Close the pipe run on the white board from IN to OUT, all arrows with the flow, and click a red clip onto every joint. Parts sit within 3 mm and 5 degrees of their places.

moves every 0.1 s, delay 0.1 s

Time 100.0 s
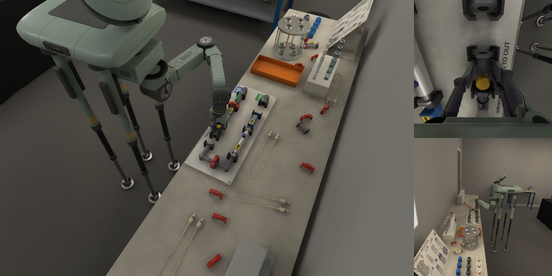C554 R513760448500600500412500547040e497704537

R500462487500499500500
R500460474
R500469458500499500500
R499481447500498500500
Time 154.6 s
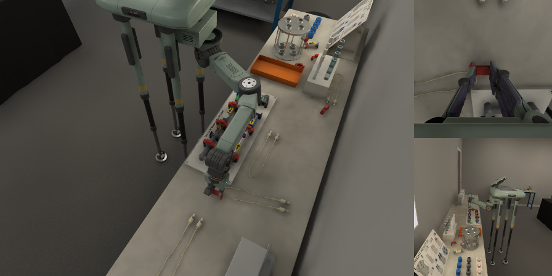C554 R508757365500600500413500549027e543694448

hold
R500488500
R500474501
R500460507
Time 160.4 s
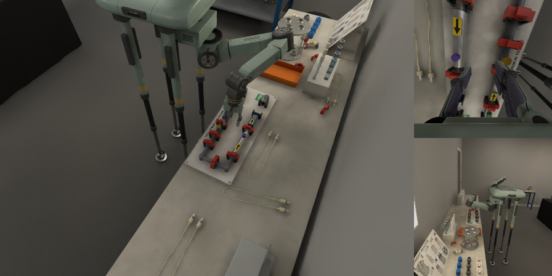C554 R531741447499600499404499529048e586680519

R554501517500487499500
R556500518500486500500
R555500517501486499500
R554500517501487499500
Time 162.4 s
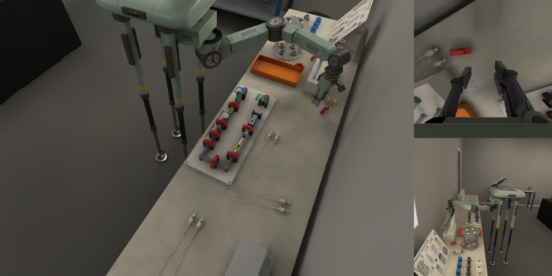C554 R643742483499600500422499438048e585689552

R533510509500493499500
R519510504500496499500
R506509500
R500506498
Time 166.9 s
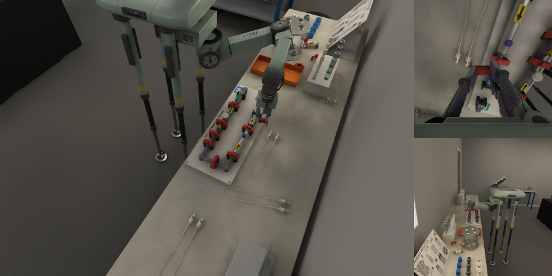C554 R560734444500600500402500522027e586680530

R447500477500514500500e497499454
R448500476500515501500e494500453
R448500476500515501500e491499453
R448500477499515501500
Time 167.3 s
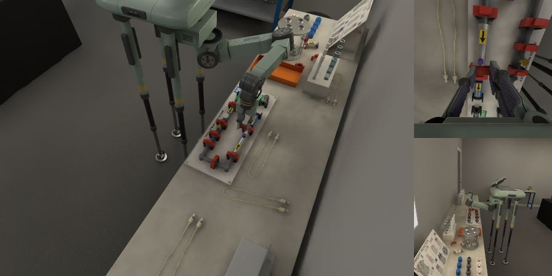C554 R538734435501600501409500541027e585679511

R447500477499515500500
R447500477500515500500
R446500476500515500500
R447500476500515501500
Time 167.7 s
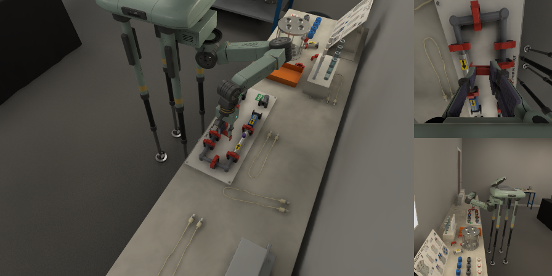C554 R517734425501600500420500560027e578677491

R447500477499515501500
R449500478499514501500
R447500477499515500500
R447500476500515500500
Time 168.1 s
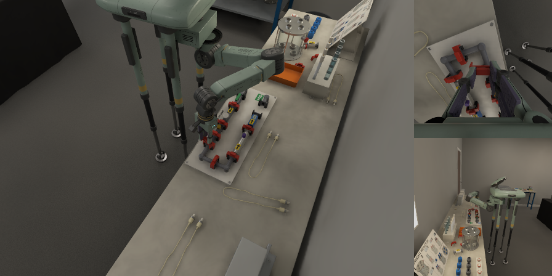C554 R495734416500600500434500575027e566677472

R446499476500515501500
R450500478499514501500
R459500482499510501500
R469500486499507500500
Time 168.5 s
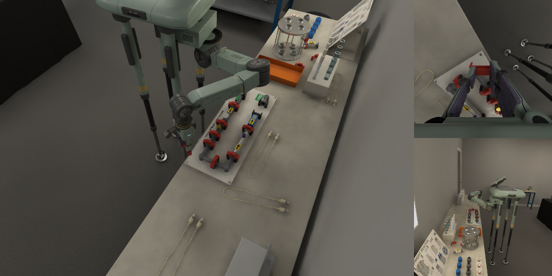C554 R474734406500600501451499587027e549678456

R485500493
R495500498
hold
hold
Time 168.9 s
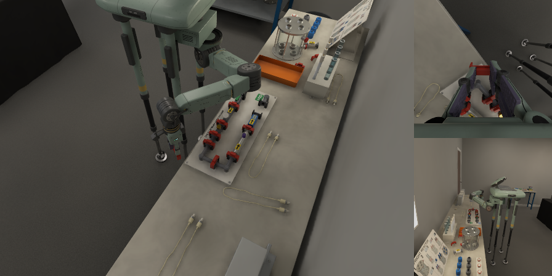C554 R465734402500600500457500590027e541678451

hold
hold
B500502502
B499505506
B498511513
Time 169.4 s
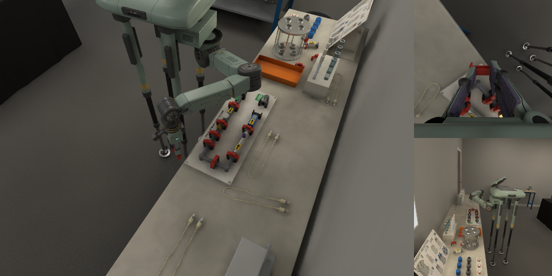C554 R465734403500600500457500590027e541678451

B497517521
B496523530
B495527536
B494532541
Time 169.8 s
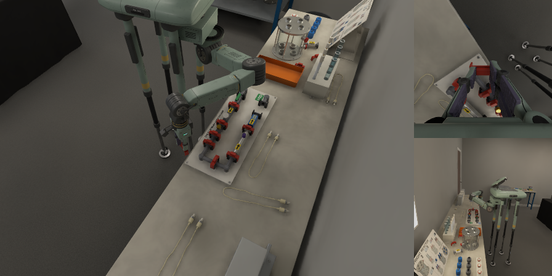C554 R475734410500600500452500588027e548678462

B493535546
B492539551
B491542555
B490544557
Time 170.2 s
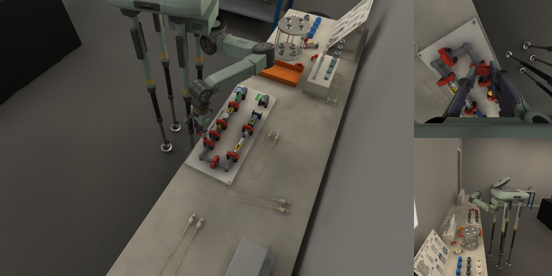C554 R495734428500600500441500581027e561678490

B490544558
B490545559
B491544558
B491543556
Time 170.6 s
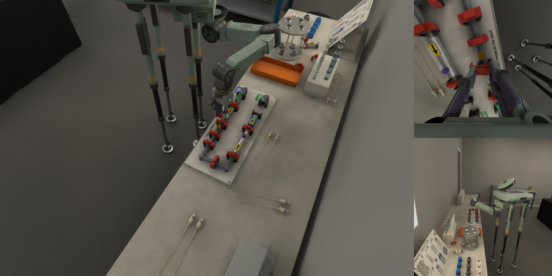C554 R518734456500600500429500570027e573678527

B492541553
B492538549
B493534545
B494529539
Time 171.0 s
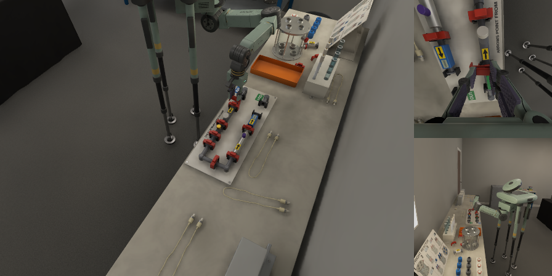C554 R535734485500600500419500558027e578678564

B495526534
B496521526
B497515519
B498509513
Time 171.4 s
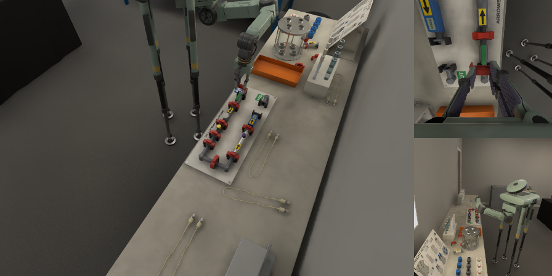C554 R543734505500600500413500550027e578678587

hold
hold
R500500499
hold
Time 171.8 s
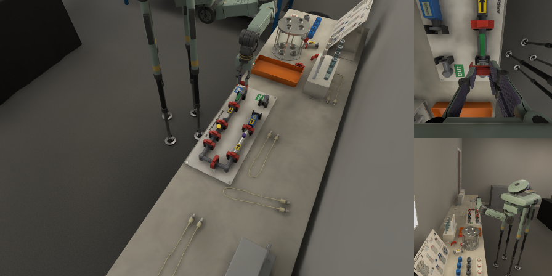C554 R545734509500600500412500548027e578678593

hold
hold
R500501500
R502509503
R503517505
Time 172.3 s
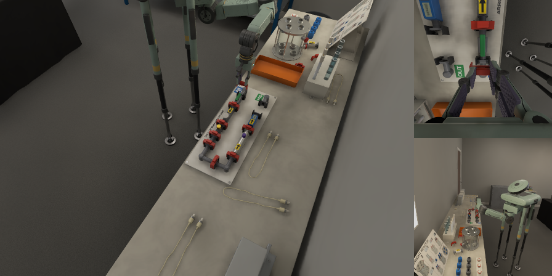C554 R545734509500600500412500548027e578678592

R503521505500499500500
R501519502
R500515500
R499509500
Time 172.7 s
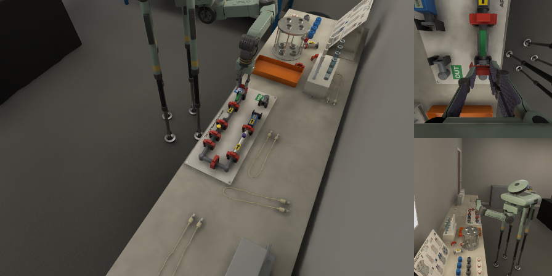C554 R546741510500600500412500547027e580681594

R499505500
R500503500
hold
hold
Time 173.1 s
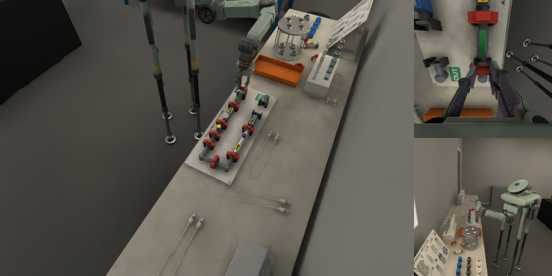C554 R545744510500600500412500547027e580683593

hold
R500500500
R500502500
R500504500
R500505500
R500506500
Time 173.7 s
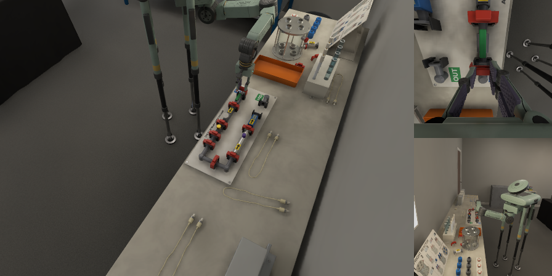C554 R545745510500600500412500547027e580683593

R500506500
R500506500
R500506500
R500506500
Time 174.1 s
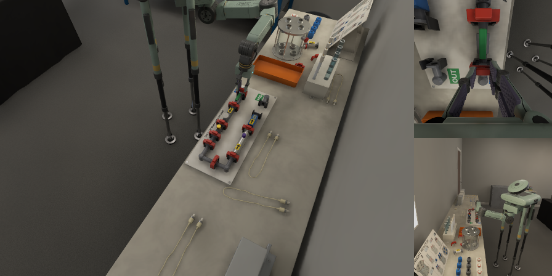C554 R546747510500600500412500547027e580684593

R500506500
R500506500
R500506500
R500506500
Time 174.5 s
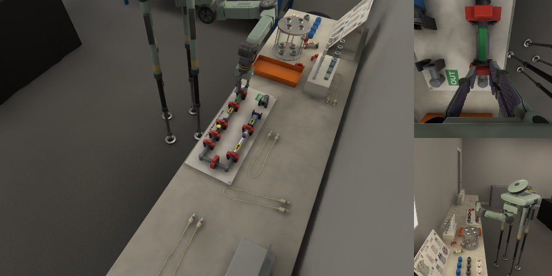C554 R545750510500600500412500547027e581685593

R500506500
R500508500
R500510500
R500512500
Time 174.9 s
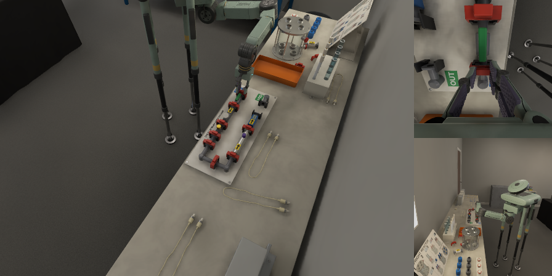C554 R545751510501600500412501547027e581686593

R500512500
hold
hold
R500506500500500501515
R500501500
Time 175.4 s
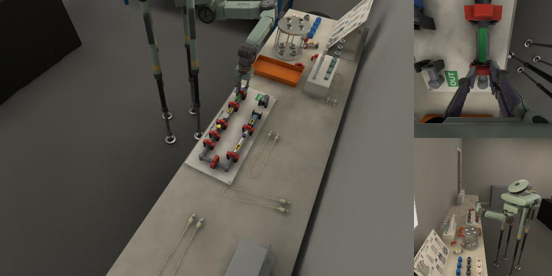C554 R545751510501600500412501547027e581686593

R500498500
R500496500
R501488501
R504479503500499500510
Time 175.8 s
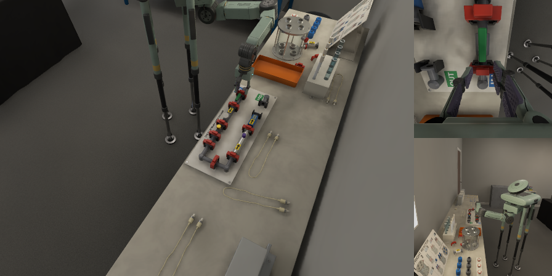C554 R545751510500600500412500547042e581686593

R516477512500495500500
R530480522500490500500
R542485531500485500500
R546488535500482500500
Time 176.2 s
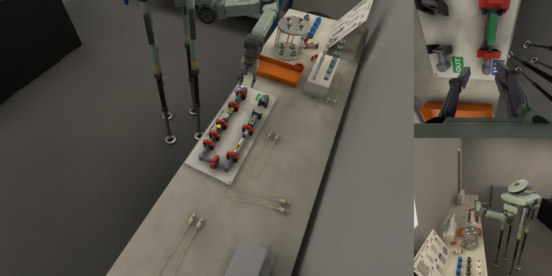C554 R554742516500600500408500539052e582682600

R547491537500481500500
R546493536501482500500
R547494536501482500500
R547493536501482500500
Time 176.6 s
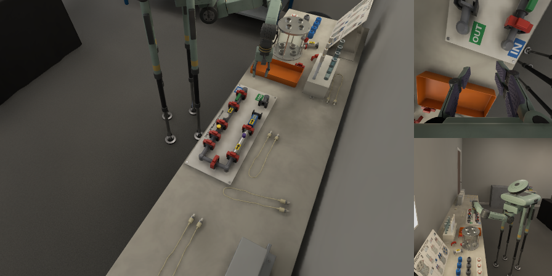C554 R573738531500600500401500513052e586679619

R548492537500482500500
R546492536500482500500
R546493537501482500500
R546493537501481500500
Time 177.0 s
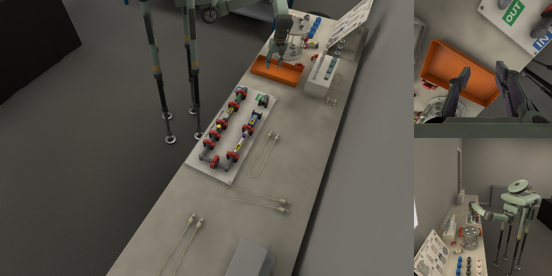C554 R592735546499600499401499487052e586678635

R547492537500481499500
R548492535500482499500
R548492534501482499500
R549492532501482500500
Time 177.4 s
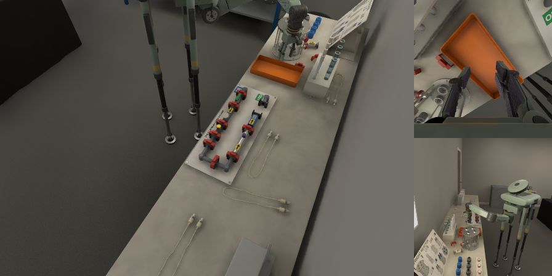C554 R612732561500600499407500462052e584677646

R551491532500482500500
R552491531500482500500
R551491529500482499500
R551491528501482499500
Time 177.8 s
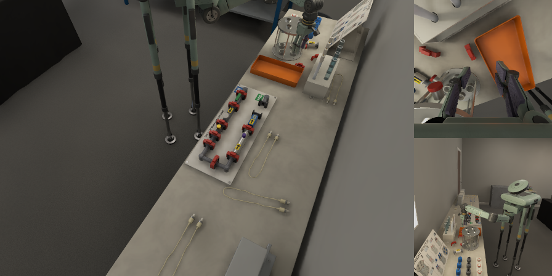C554 R632728574499600499420499440052e583676650

R552492530501483499500
R550495532500486499500
R546500537500492499500
R541505541
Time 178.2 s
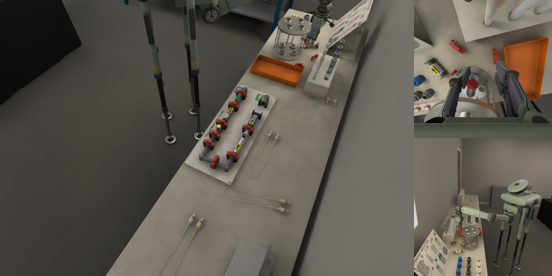C554 R653725587499600499436499424052e585677645

R535511546
R530517549
R521521551
R515525551
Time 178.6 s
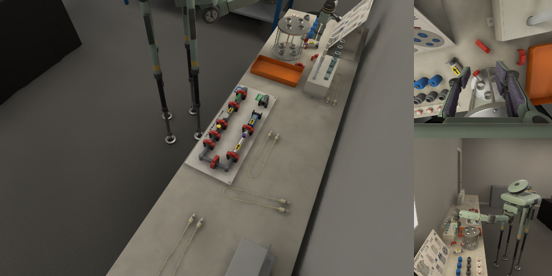C554 R666730606499600499436499423052e586682645

R511527552
R509529550
R507528543
R506526535
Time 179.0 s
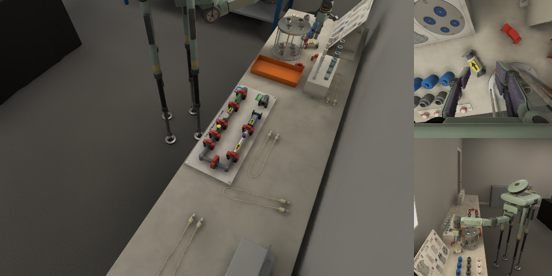C554 R671741627500600499436499423052e585688654

R504519521
R501513508
R500507500
R500504499
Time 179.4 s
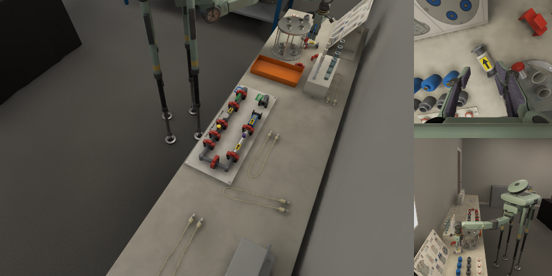C554 R672749634500600500436500423052e585692658

hold
hold
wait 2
R500497499500496500500
R500494499500492500500
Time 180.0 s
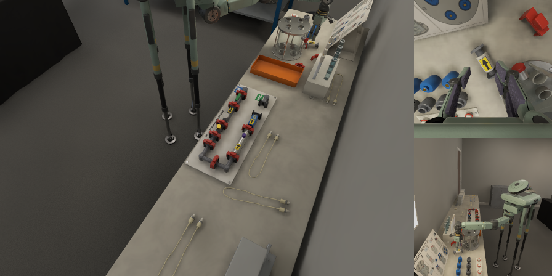C554 R672749634500600500436500423052e585692659

R500494498500487500500
R500496498500483500500
R499498498500481500500
R499498499500481500500
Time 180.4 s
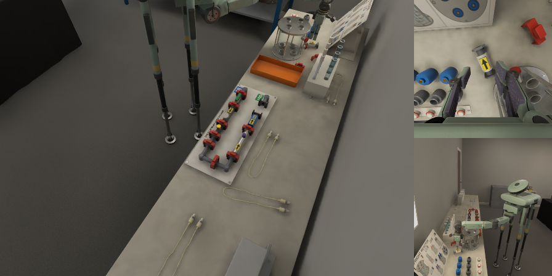C554 R672747633500600500450500414052e585691658

R499499499500482500500
R500500498500483500500
R500501497500485500500
R499501497500488500500
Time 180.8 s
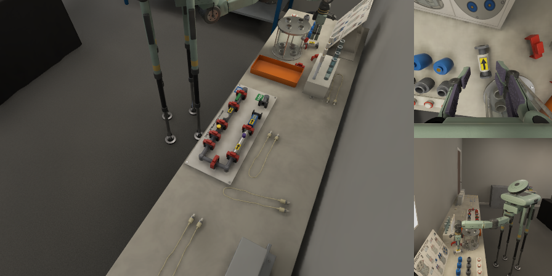C554 R672747633500600500474500403052e585691658

R499504499500493500500
R500506500
R500507500
hold
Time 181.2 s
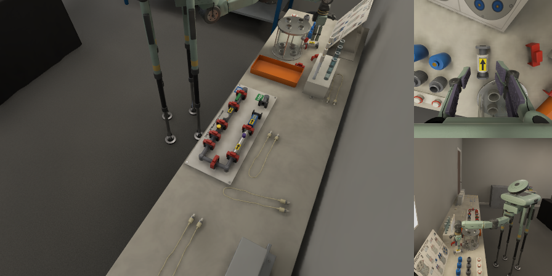C554 R671748632500600500485500401052e585691658

R500502500
hold
hold
hold
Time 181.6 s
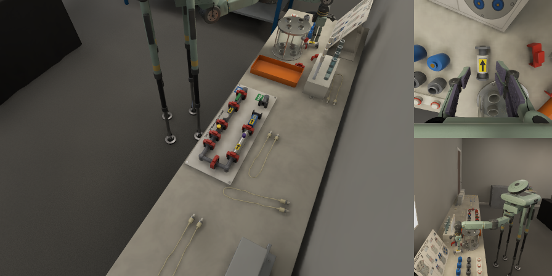C554 R671749632500600500485500401052e585692658

R500512501
R500525501501499500500
R500532501
R500530500500500500460
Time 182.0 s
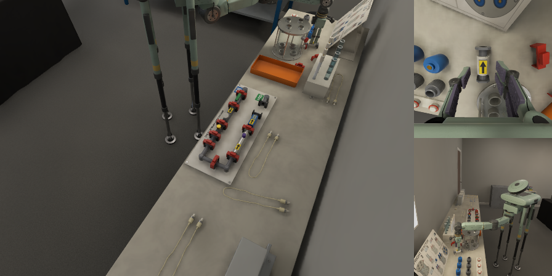C554 R671754632500600500485500401052e585694659

R500519500500500500460
R500511500500500500460
R500504499500500500460
R500501500500500500460
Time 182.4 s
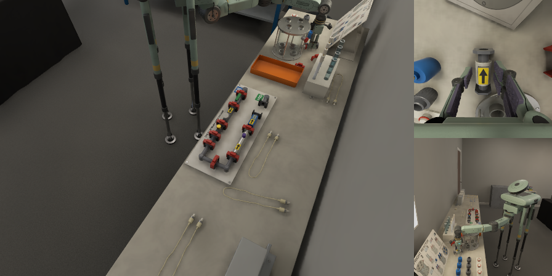C554 R671763632500600501486501401041e585698659

hold
hold
hold
hold
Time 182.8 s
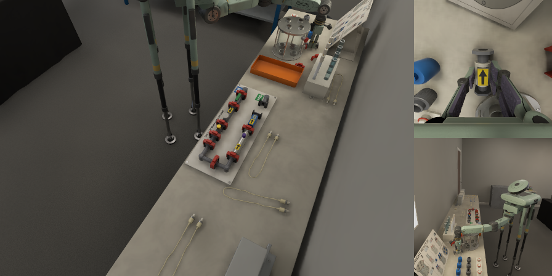C554 R671763632500600501486501401030e585698659

R500487500
R500473499
R500458492500497500500
R500452482500494500500
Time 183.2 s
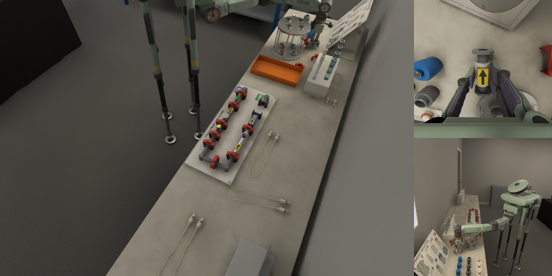C554 R672758632500600501486501401029e585696659

R501456467500490500500
R501467456500488499500
R499478447500488499500
R496484445500488499500
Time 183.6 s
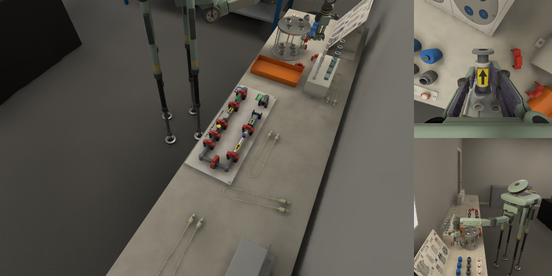C554 R672742621500600500498500400029e587688650

R488489445500488500500
R480491447500487499500
R471493451500488499500
R465496457499488499500
